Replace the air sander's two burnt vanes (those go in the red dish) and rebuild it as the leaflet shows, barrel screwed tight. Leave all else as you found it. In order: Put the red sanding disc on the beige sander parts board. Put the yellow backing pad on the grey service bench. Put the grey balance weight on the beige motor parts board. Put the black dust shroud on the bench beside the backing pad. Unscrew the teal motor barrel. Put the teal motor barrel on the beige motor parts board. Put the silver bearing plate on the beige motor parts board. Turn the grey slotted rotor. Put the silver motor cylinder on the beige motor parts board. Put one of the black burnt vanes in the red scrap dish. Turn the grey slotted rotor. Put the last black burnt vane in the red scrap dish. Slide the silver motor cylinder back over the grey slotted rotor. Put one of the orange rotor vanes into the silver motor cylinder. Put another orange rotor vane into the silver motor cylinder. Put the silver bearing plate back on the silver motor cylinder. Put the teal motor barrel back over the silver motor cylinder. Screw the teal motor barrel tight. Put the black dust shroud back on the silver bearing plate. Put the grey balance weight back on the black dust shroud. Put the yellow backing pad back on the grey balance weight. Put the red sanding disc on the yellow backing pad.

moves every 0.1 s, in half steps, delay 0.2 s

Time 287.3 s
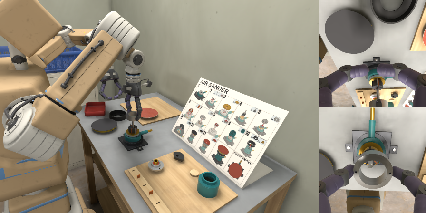C524 R474594439500600500555501417051t500466646i500534647e469511382 L443596480519594472583500556010t500514630i500487630e378529519

R551494412 L512496464516534479500
R552500410 L516496452523550474500
R553502408 L517498446527560469500
R555506409 L518498444530564468500
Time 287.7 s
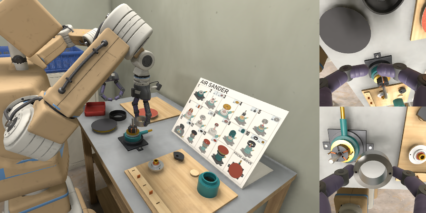C524 R485593422500600501555501417051t500466646i500534647e478508365 L445596474525594476593484534010t500514630i500487630e380527517

R554508411 L518496444532564469500
R552512410e534522432 L516498443535566473500e533476463
R550518413e532528435 L516500443536566474500e535476460
R549524415 L517504446538566475500e538480457
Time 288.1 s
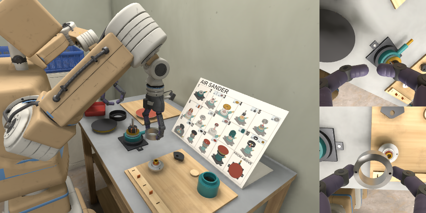C524 R497595402499600501555501417051t500466646i500534647e485510348 L450596462536592484590462481010t500514630i500487630e387523511

R548526417 L516506448540566476500
R546534420498500499500e527540444 L518508448542564477500
R544544424 L520512449542560479500
R541558431 L521520455543556482500
